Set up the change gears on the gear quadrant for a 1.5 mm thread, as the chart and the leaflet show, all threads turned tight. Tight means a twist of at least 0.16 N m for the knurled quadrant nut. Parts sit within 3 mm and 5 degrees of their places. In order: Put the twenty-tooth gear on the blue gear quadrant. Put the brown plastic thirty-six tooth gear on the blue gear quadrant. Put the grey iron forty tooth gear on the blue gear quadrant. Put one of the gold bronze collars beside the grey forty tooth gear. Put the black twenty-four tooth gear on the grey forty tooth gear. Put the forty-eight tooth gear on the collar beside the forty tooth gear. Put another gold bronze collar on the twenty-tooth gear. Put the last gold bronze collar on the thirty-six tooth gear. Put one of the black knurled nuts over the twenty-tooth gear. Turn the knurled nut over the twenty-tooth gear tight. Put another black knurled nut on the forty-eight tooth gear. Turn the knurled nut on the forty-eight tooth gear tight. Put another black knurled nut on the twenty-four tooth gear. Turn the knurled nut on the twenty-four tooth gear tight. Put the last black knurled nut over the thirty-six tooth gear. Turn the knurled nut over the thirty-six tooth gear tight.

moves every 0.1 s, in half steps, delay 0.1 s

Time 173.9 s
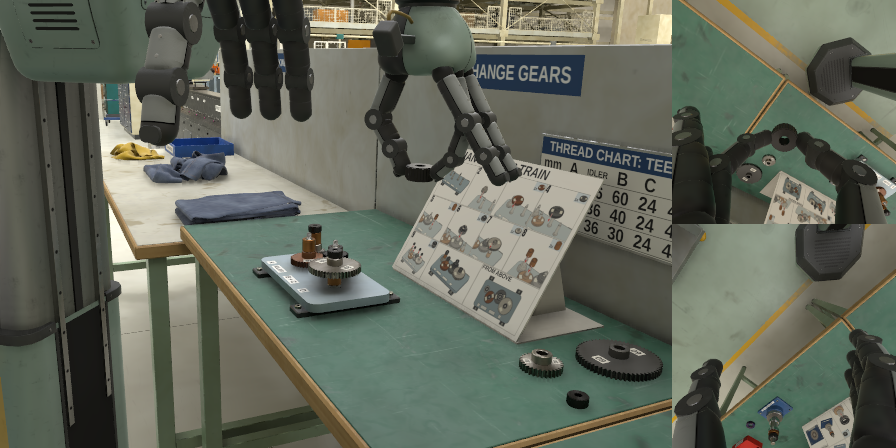C515 R483508346499600500529501596126t500425645i523574647m500574647r477574647e413416334 L522525405500600500417500557021t500521644i523411640m500482646r477416643e526433477

hold
hold
B500500502
B500500508
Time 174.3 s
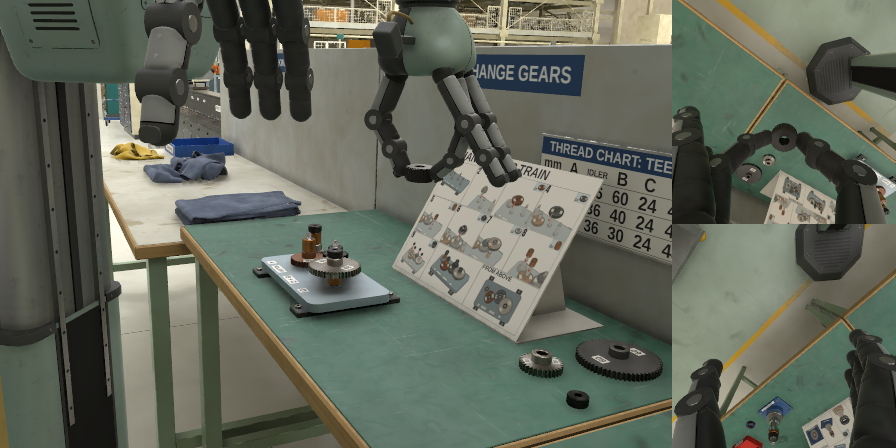C515 R484508346499600500528500596126t500425645i523574647m500574647r477574647e413416334 L522526406500600500417500556021t500521644i523411640m500482646r477416643e526433477

B500500516
B500500523
B501500530
B501500537
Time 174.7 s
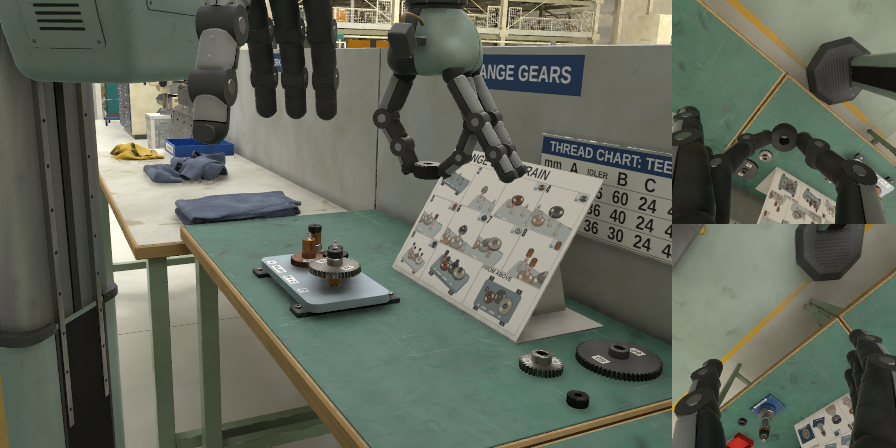C515 R491508351499600500522500598126t500425645i523574647m500574647r477574647e423416334 L526525412500600500414500551021t500521644i523411640m500482646r477416643e525433484

B501500544
B501501550
B501501555
B500501561
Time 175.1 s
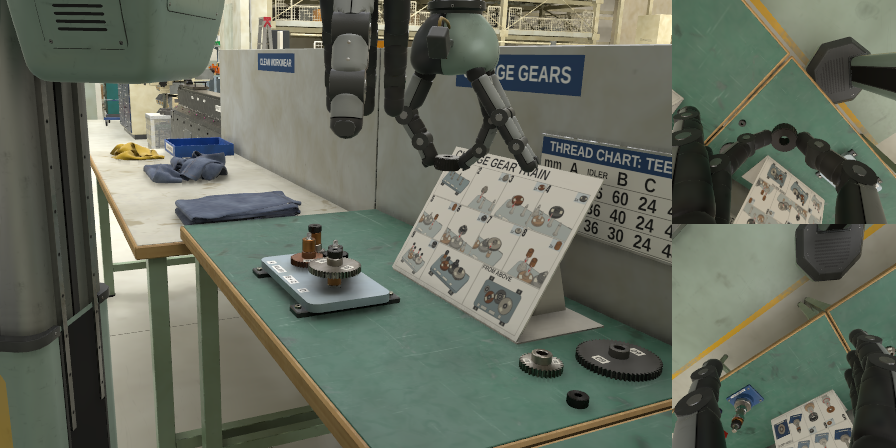C515 R509508362499600500508500600126t500425645i523574647m500574647r477574647e443416335 L534526428500600500407500538021t500521644i523411640m500482646r477416643e523433499

B500500566
B501500570
B502500573
B501501577
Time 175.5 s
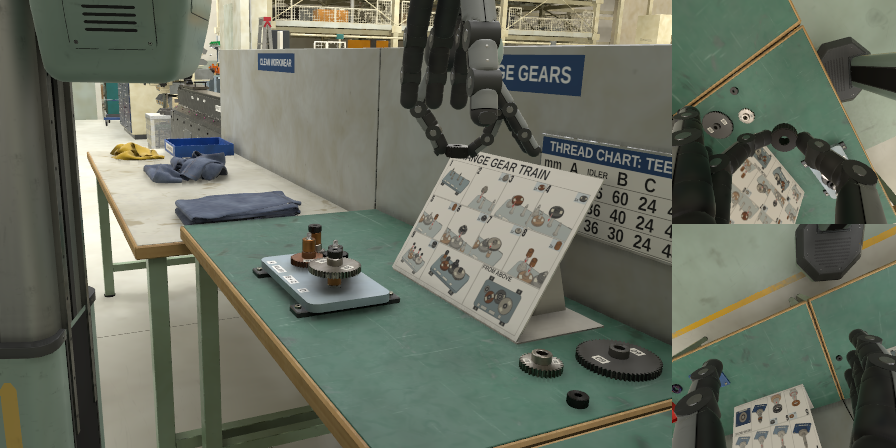C515 R532508386499600499484500599126t500425645i523574647m500574647r477574647e471416342 L541525456500600500401500515021t500521644i523411640m500482646r477416643e514433519

B501501580
B501501582
B501501582
B501501583
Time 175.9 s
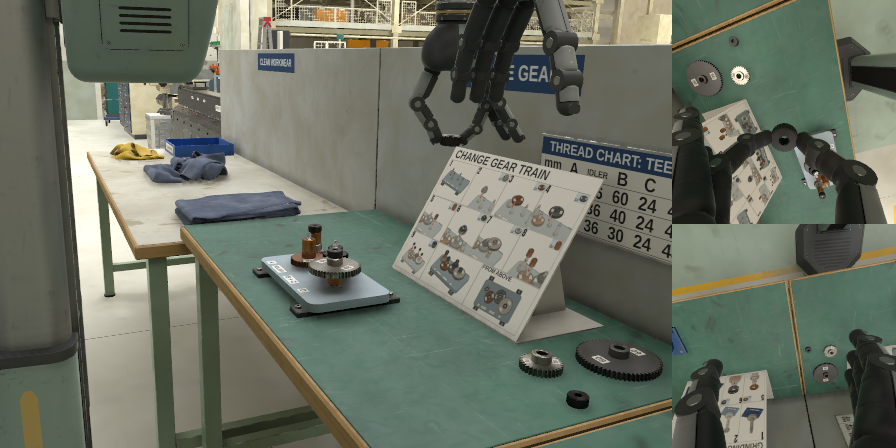C515 R548508412499600499463500593126t500425645i523574647m500574647r477574647e500416358 L541526482500600500400500493021t500521644i523411640m500482646r477416643e500433540

B501500584
B501500583
B501501582
B501501580
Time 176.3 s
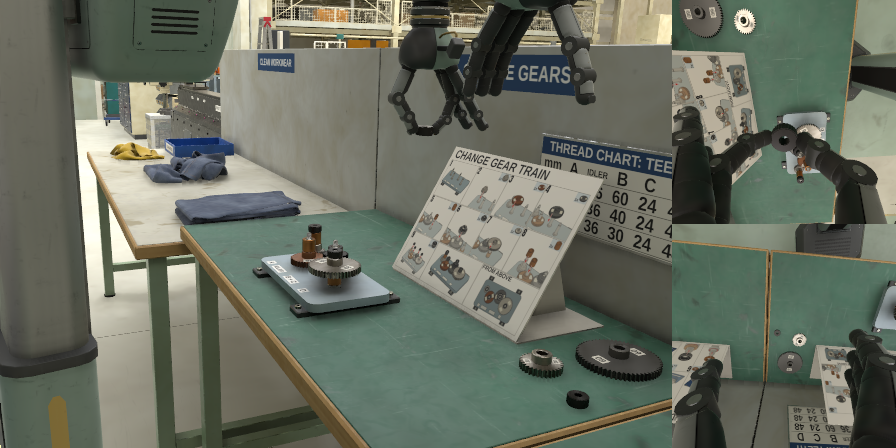C515 R558508445499600499440500580126t500425645i523574647m500574647r477574647e526416381 L534526511500600500405500468021t500521644i523411640m500482646r477416643e480433557

B501500576
B501500572
B501501569
B501501565
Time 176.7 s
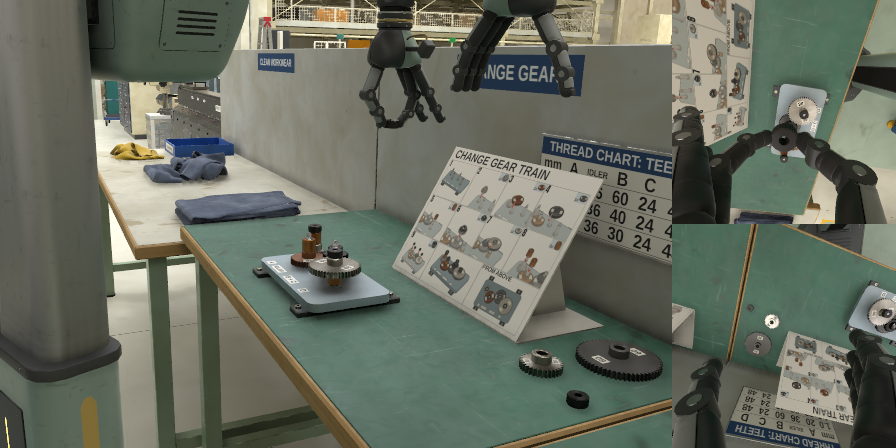C515 R560508479500600499422500563126t500425645i523574647m500574647r477574647e543416407 L521526537500600500416500446021t500521644i523411640m500482646r477416643e459433568

B501500560
B501500553
B501500548
B501500542
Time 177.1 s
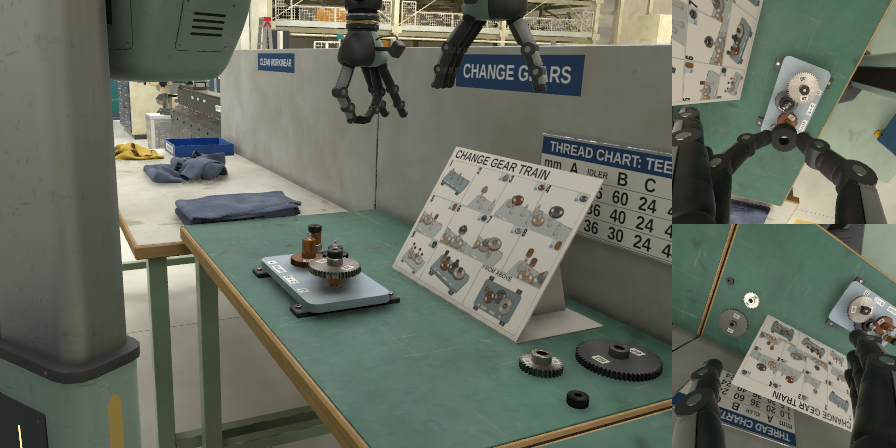C515 R557508501500600499413501550126t500425645i523574647m500574647r477574647e552416428 L509526552500600500426500433021t500521644i523411640m500482646r477416643e442433572

B501500535
B500501528
B500501520
B500500513
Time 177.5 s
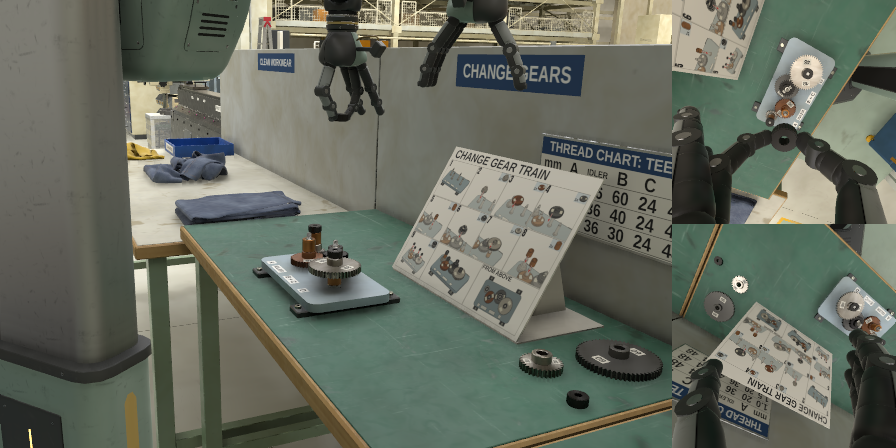C515 R555508511500600499410501544126t500425645i523574647m500574647r477574647e556416439 L503526558500600500431500428021t500521644i523411640m500482646r477416643e433433574

B500500506
hold
hold
hold
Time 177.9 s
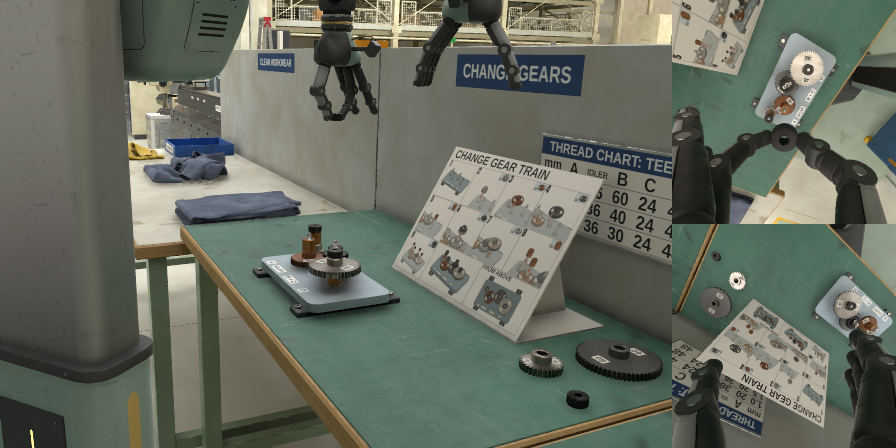C515 R554508512500600499410500543126t500425645i523574647m500574647r477574647e556416441 L502526559500600500432500427021t500521644i523411640m500482646r477416643e432433574

hold
L494518500
L493542499
L493562499500498500500
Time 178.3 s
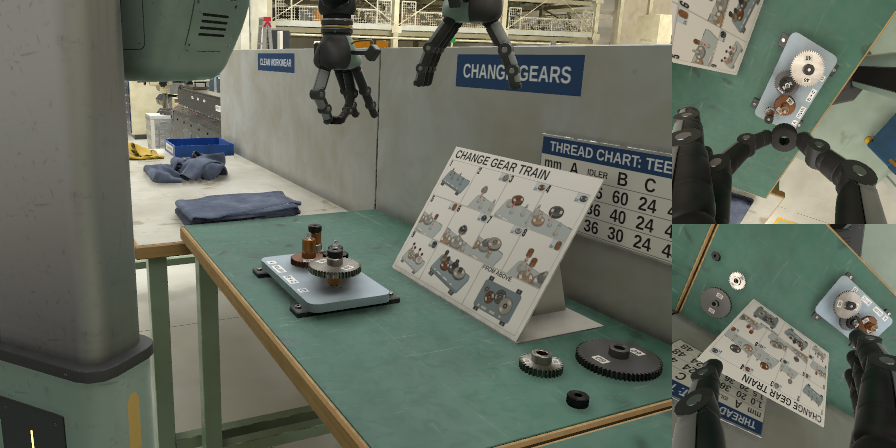C515 R554508512500600499410500543126t500425645i523574647m500574647r477574647e556416441 L501532559500600500432500427021t500521644i523411640m500482646r477416643e432436575

L492576501
L492592501e510556509
L490604502500498500500e513564506
L489608500e511578506
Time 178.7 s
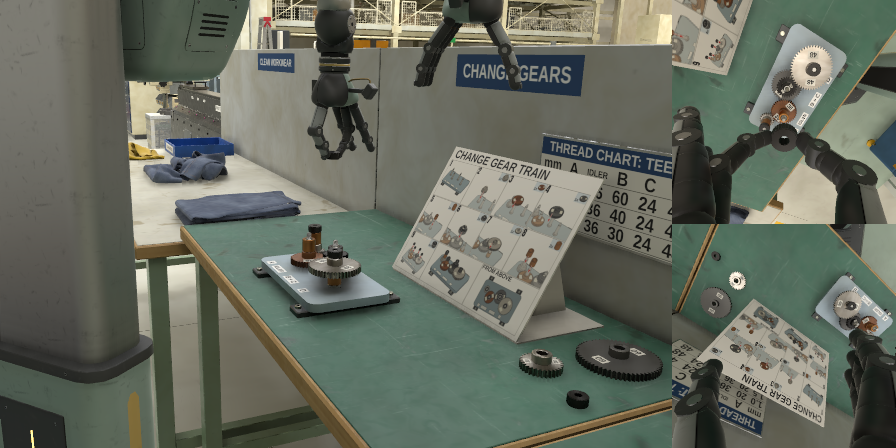C515 R554508512500600499410500543126t500425645i523574647m500574647r477574647e556416441 L500553560499600499433499426021t500521644i523411640m500482646r477416643e435448577

L489606500501498497500e507586506
L489598500501498497500e503584503
L490584502e500580500
L491566499e503566497
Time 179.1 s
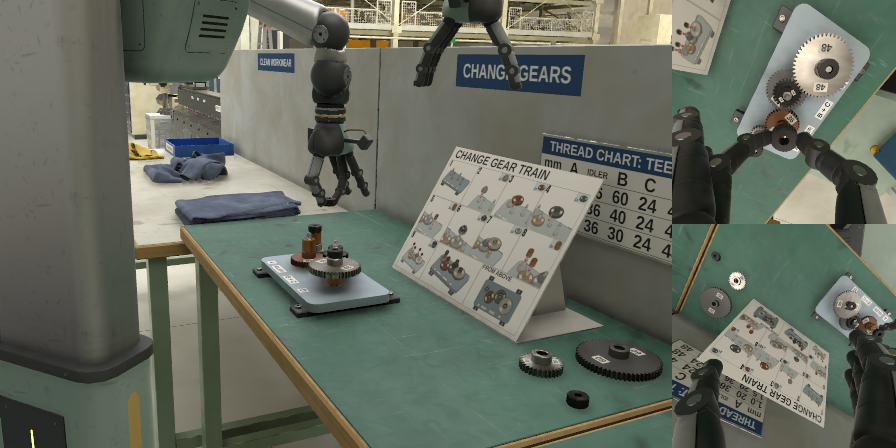C515 R554508512500600499410501543126t500425645i523574647m500574647r477574647e556416441 L499574560500600500434499425021t500521644i523411640m500482646r477416643e435466578

L493550499502498499500e498550494
L496532500e498540494
L497518499e500526496
Le503514497
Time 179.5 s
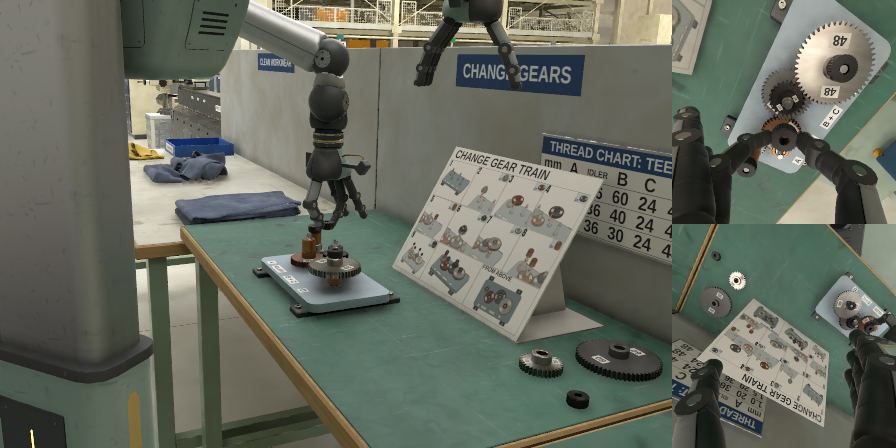C515 R554508512500600499410500543126t500425645i523574647m500574647r477574647e556416441 L498580560500600500435500424021t500521644i523411640m500482646r477416643e435475577

hold
hold
L496498500
L499500496
L510502483
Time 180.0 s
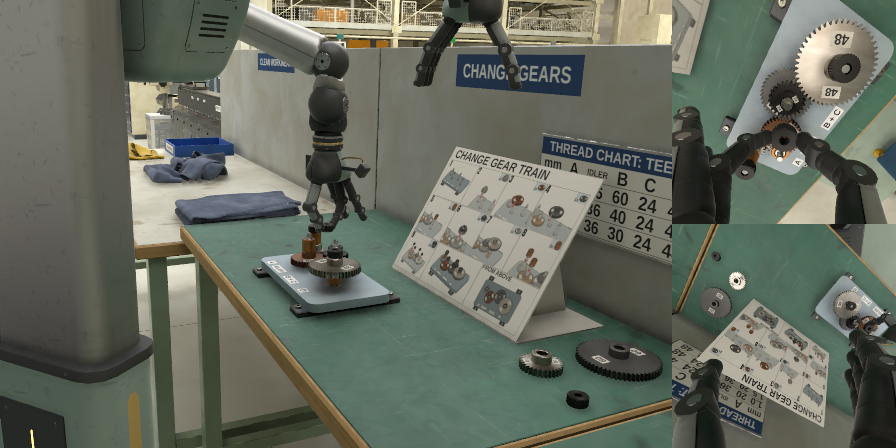C515 R554508512500600499410500543126t500425645i523574647m500574647r477574647e556416441 L498581560500600500434500424021t500521644i523411640m500482646r477416643e435476577

L523504471
L520506475e518526475
L510508487e506524487
L500510496e501514493
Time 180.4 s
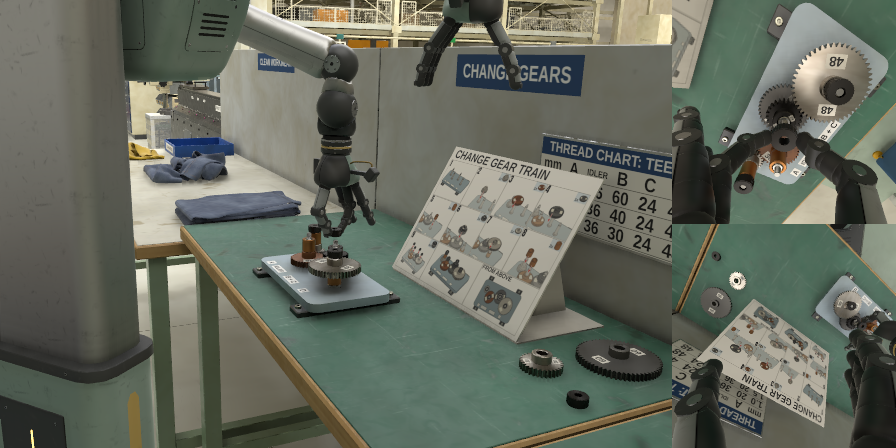C515 R554508512500600499410500543126t500425645i523574647m500574647r477574647e556416441 L503583556500600500435500424021t500521644i523411640m500482646r477416643e438480573

L497508499499500498500
L496506500
L496508500
L497508499
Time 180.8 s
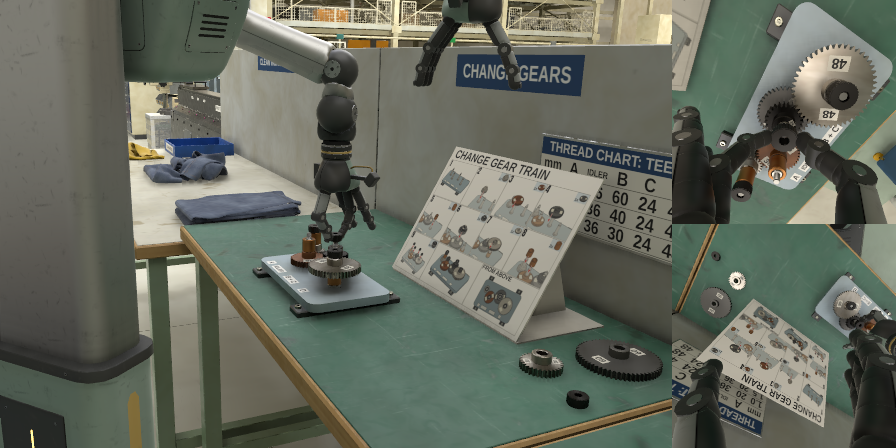C515 R554508512500600499410501543126t500425645i523574647m500574647r477574647e556416441 L503585556501600500435500424021t500521644i523411640m500481646r477416643e438481572

L497506497
hold
Lt500479492
hold
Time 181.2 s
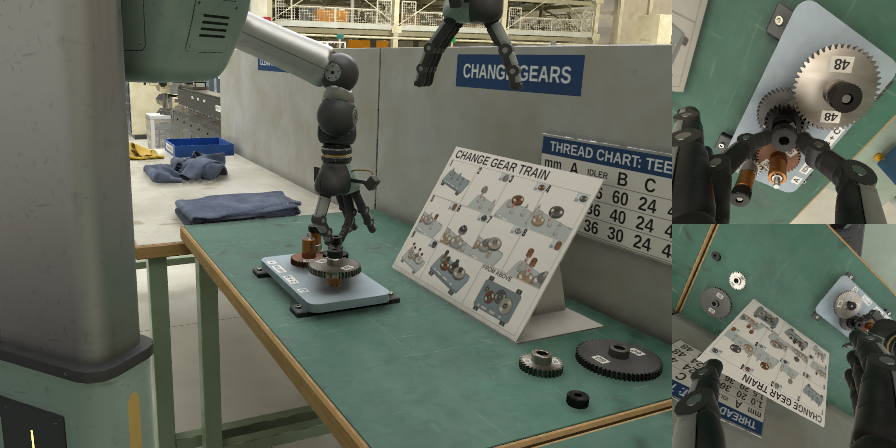C515 R554508512500600499410500543126t500425645i523574647m500574647r477574647e556416441 L503586556501600500435500424021t500521644i523411640m500481646r477416643e438482572

hold
L497500499500548500500
L497500499501594502500t500480492m500532484
L497498499501610502500m500531485e521466487
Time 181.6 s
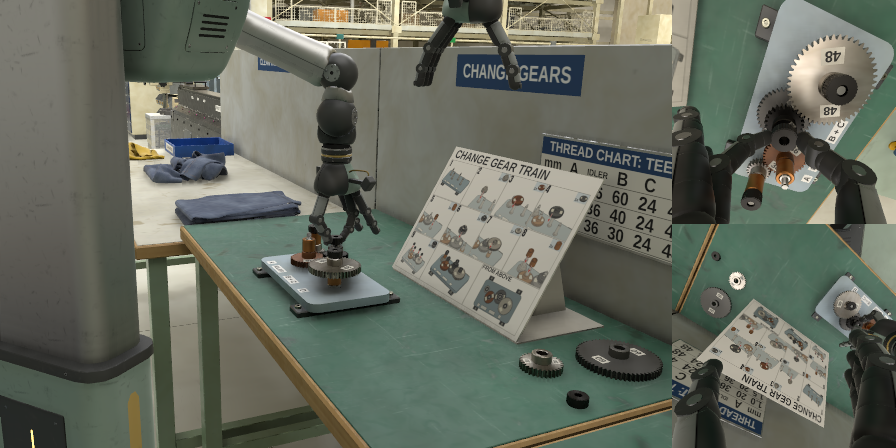C515 R554508512500600499410501543126t500425645i523574647m500574647r477574647e556416441 L503586556500600500413500451022t500521644i523411640m500481646r477416643e440479572

L497500499500612500500t500481492
L497500499500612500500m500530485e512480493
L497498497501612502500e506496493
L495500498501612502500e503508497
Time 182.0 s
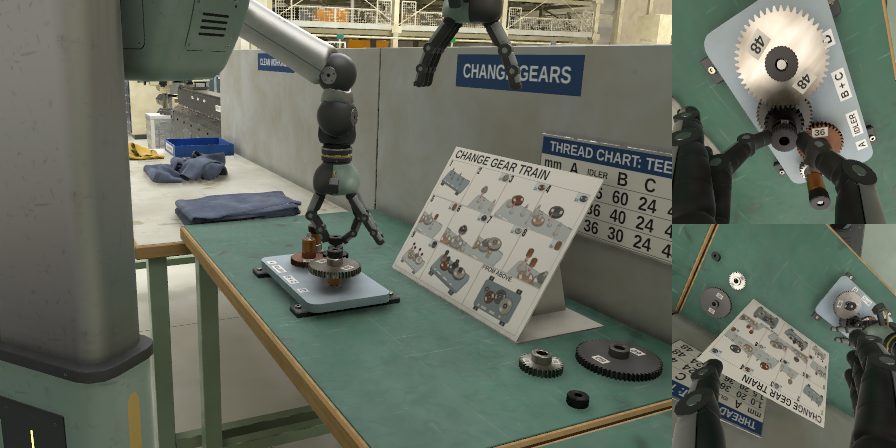C515 R554508512500600499410500543126t500425645i523574647m500574647r477574647e556416441 L503586555500600500406500534022t500521644i523411640m500481646r477416643e442474571

L495500498501606502500t500486495m500523490r500496498
L495498498500572500500t500495499m500508498r500499499e505494496
L497500497500526500500t500501500m500500501r500501500e499512498
L497500499500464500500m500499500r500501501
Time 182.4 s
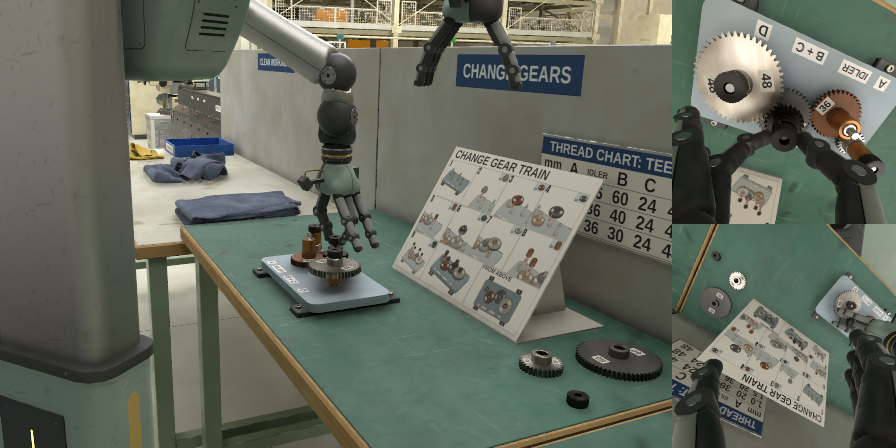C515 R554508512500600499410500543126t500425645i523574647m500574647r477574647e556416441 L503586555500600500433500574025t500523645i523411640m500480647r477416643e441474571

L496500500500414500500r500503502
L497498499500390500500t500500499m500499499
L497498499499388498500t500503500i500497498m500497500r500497498
L497498499499388498500t500504500m500496500e493528499
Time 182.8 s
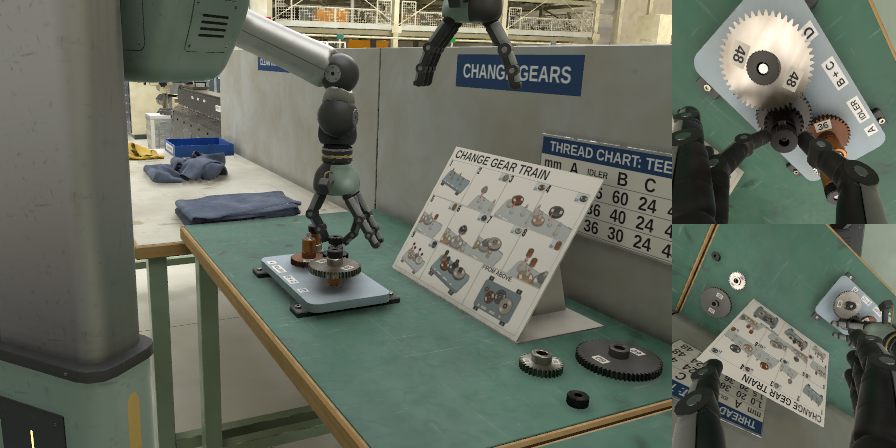C515 R554508512500600499410500543126t500425645i523574647m500574647r477574647e556416441 L503586556500600500400500503029t500524644i523410640m500478646r477416643e438483572

L497498499500388500500t500504500
L497498499500388500500t500502500i500495496r500491494
L496500500500396500500t500499500i500488490m500502500r500484488e493530494
L496500500502430499500t500496500i500489491m500505500
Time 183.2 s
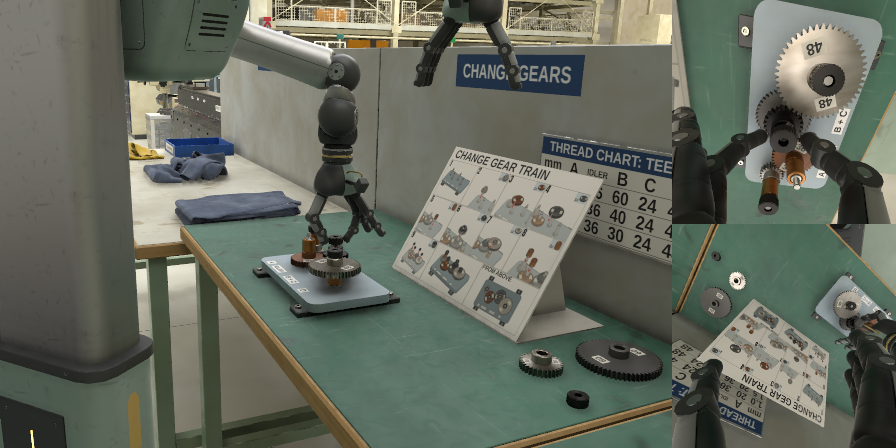C515 R554508512500600499410500543126t500425645i523574647m500574647r477574647e556416441 L503586556500600499423499436034t500527645i523407637m500475647r477406637e436489571

L497498499502468499500
L497498497499488498500t500496500m500505500
Lt500499501m500501500
Lt500494498i500501500m500511496r500501500
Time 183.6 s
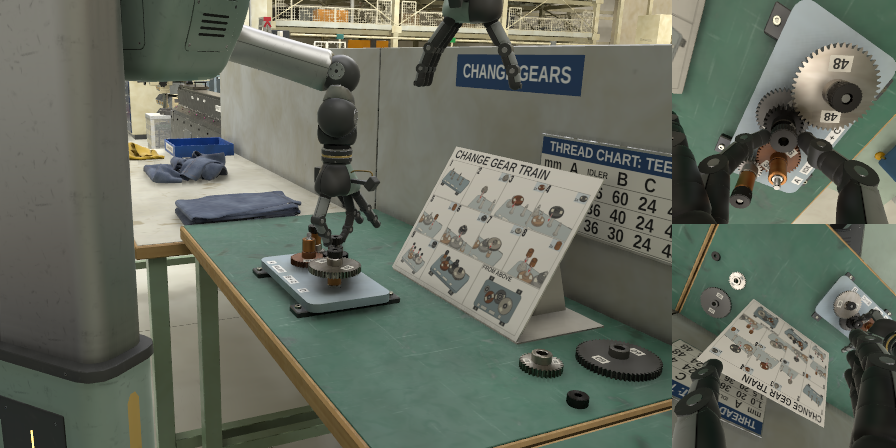C515 R554508512500600499410500543126t500425645i523574647m500574647r477574647e556416441 L503586556500600500434500425026t500523645i523398630m500479647r477398630e436490572

Lt500486495i500504503m500524490r500504503
Lt500480491i500506505m500533483r500506505
Lt500482492i500506505m500531485r500506505
L497496497500526500500t500482493i500506505m500530486r500506505
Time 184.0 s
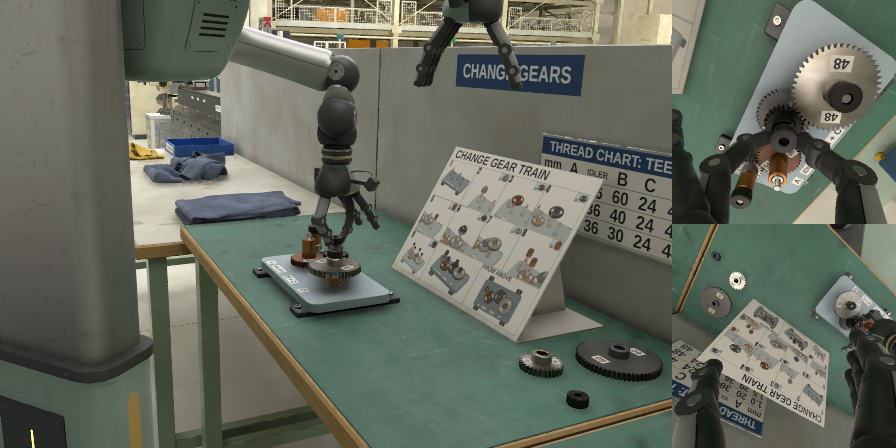C515 R554508512500600499410500543126t500425645i523574647m500574647r477574647e556416441 L503586556500600500433500425022t500521644i523403634m500481646r477403634e436490572

L497496497501570502500i500506505r500506505e514476497
L497496497501600502500i500507505r500507505
L497496499500612500500i500507504r500507504
L497496499500610500500i500504502r500504502e514464498
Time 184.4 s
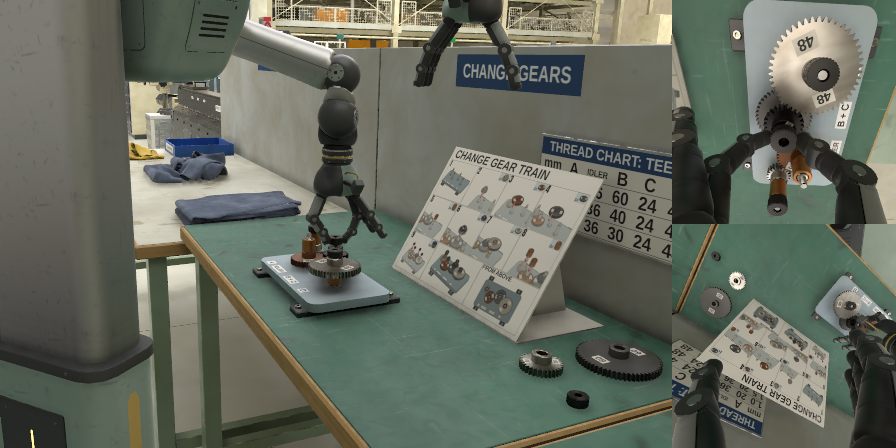C515 R554508512500600499410500543126t500425645i523574647m500574647r477574647e556416441 L503586556500600500400500492022t500521644i523412640m500481646r477412640e438485572

L497496497500610500500i500504502m500529487r500504502
L497496497500614500500i500506503m500528487r500506503
L497496499500612500500t500483494i500507504m500527488r500507504
L496496500501588502500t500491497i500502501m500514495r500502501
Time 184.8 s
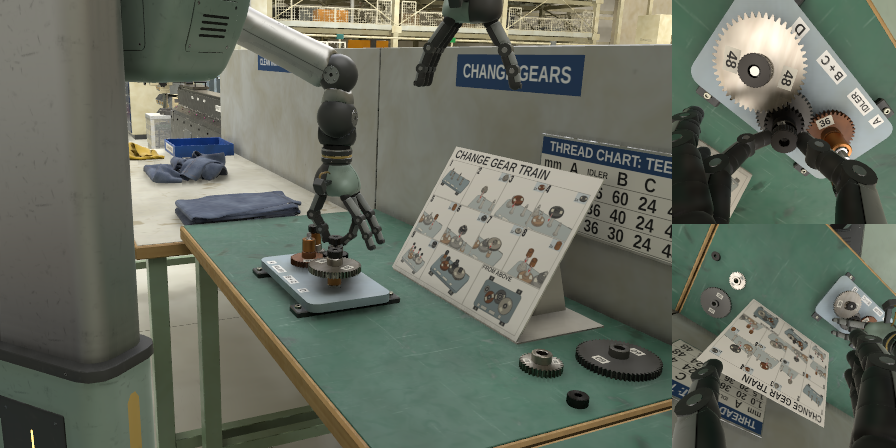C515 R554508512500600499410500543126t500425645i523574647m500574647r477574647e556416441 L503586555501600500421501561022t500521644i523417643m500482646r477417643e440477571

L496496500501550502500t500499500i500496498m500500501r500496498e513482490
L497498499500494500500t500501500m500499500
L497498499499434498500
L496498500499396498500t500500499m500500499e491532504
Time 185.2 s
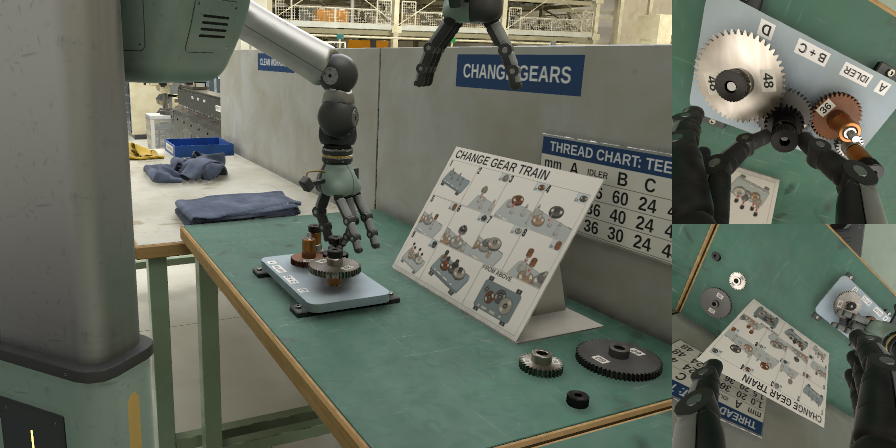C515 R554508512500600499410500543126t500425645i523574647m500574647r477574647e556416441 L503586555500600500420501561026t500523645i523414641m500479647r477414641e440477571

L495498498500384500500t500500499m500499499
L497498499500382500500t500503499m500497499
L497500499500382500500
L497500499500384500500e493530494
